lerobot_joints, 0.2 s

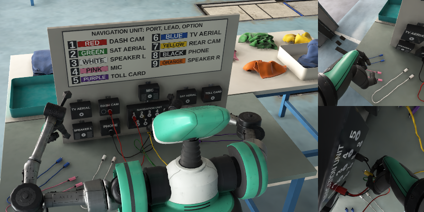R joints 93 31 -89 84 -93 62 -29, 611 6 84, 24 84 -48, 4 -50 -86, 1, tips 18 35 107, 18 57 109, 7 45 63, -10 43 55, -22 42 50. L joints 137 92 -103 117 -99 89 -98, 459 397 247, 11 -41 -91, -61 -74 26, 12, tips 17 -28 107, 17 -66 108, 6 -44 75, -10 -40 66, -22 -39 59. Torso joints 204. Base. Camera -828 367 1272, 79 -23 -57, -25 -97 3
{"right_j1.pos": 92.8, "right_j2.pos": 30.9, "right_j3.pos": -88.5, "right_j4.pos": 83.7, "right_j5.pos": -92.7, "right_j6.pos": 61.8, "right_j7.pos": -28.8, "right_grip.pos": 1, "right_thumb_x.pos": 18.1, "right_thumb_y.pos": 34.7, "right_thumb_z.pos": 107.0, "right_index_x.pos": 18.4, "right_index_y.pos": 56.6, "right_index_z.pos": 109.1, "right_middle_x.pos": 6.7, "right_middle_y.pos": 44.8, "right_middle_z.pos": 63.0, "right_ring_x.pos": -9.8, "right_ring_y.pos": 43.4, "right_ring_z.pos": 55.3, "right_little_x.pos": -21.8, "right_little_y.pos": 41.7, "right_little_z.pos": 50.5, "left_j1.pos": 136.8, "left_j2.pos": 92.5, "left_j3.pos": -103.5, "left_j4.pos": 116.7, "left_j5.pos": -98.7, "left_j6.pos": 89.5, "left_j7.pos": -97.6, "left_grip.pos": 12, "left_thumb_x.pos": 17.5, "left_thumb_y.pos": -27.9, "left_thumb_z.pos": 106.6, "left_index_x.pos": 17.4, "left_index_y.pos": -66.0, "left_index_z.pos": 107.5, "left_middle_x.pos": 6.3, "left_middle_y.pos": -43.6, "left_middle_z.pos": 74.7, "left_ring_x.pos": -10.1, "left_ring_y.pos": -40.5, "left_ring_z.pos": 66.2, "left_little_x.pos": -21.6, "left_little_y.pos": -38.9, "left_little_z.pos": 59.4, "t1.pos": 203.6, "forward.pos": 0.0, "left.pos": 0.0, "turn_left.pos": 0.0}

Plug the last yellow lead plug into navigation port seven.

{"right_j1.pos": 92.9, "right_j2.pos": 34.1, "right_j3.pos": -89.5, "right_j4.pos": 91.4, "right_j5.pos": -95.3, "right_j6.pos": 61.6, "right_j7.pos": -23.6, "right_grip.pos": 0, "right_thumb_x.pos": 20.4, "right_thumb_y.pos": 56.3, "right_thumb_z.pos": 92.6, "right_index_x.pos": 23.3, "right_index_y.pos": 35.6, "right_index_z.pos": 93.1, "right_middle_x.pos": 6.7, "right_middle_y.pos": 44.7, "right_middle_z.pos": 63.0, "right_ring_x.pos": -9.9, "right_ring_y.pos": 43.6, "right_ring_z.pos": 54.9, "right_little_x.pos": -21.1, "right_little_y.pos": 40.8, "right_little_z.pos": 51.1, "left_j1.pos": 136.8, "left_j2.pos": 92.5, "left_j3.pos": -103.4, "left_j4.pos": 116.8, "left_j5.pos": -98.6, "left_j6.pos": 89.6, "left_j7.pos": -97.6, "left_grip.pos": 12, "left_thumb_x.pos": 17.4, "left_thumb_y.pos": -27.5, "left_thumb_z.pos": 106.5, "left_index_x.pos": 16.8, "left_index_y.pos": -66.7, "left_index_z.pos": 107.3, "left_middle_x.pos": 6.2, "left_middle_y.pos": -43.3, "left_middle_z.pos": 75.1, "left_ring_x.pos": -10.1, "left_ring_y.pos": -40.5, "left_ring_z.pos": 66.0, "left_little_x.pos": -21.3, "left_little_y.pos": -39.4, "left_little_z.pos": 58.9, "t1.pos": 203.6, "forward.pos": 0.0, "left.pos": 0.0, "turn_left.pos": 0.0}
